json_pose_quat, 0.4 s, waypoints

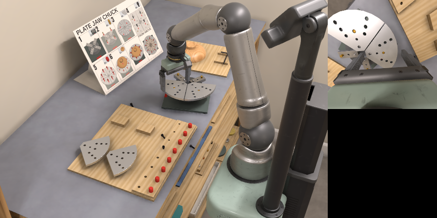R 431 -236 109, 0 0 -100, 52 86 0, 110. Base. Camera -130 1112 1205, 32 -70 -65, -91 -42 0
{"arm": {"position": [0.431, -0.236, 0.109], "rotation": [0.002, 0.268, 0.963, 0.000], "gripper": 0.110}, "base": [0.000, 0.000, 0.000]}

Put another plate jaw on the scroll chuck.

{"arm": {"position": [0.444, -0.078, 0.108], "rotation": [-0.001, 0.466, 0.885, 0.000]}}
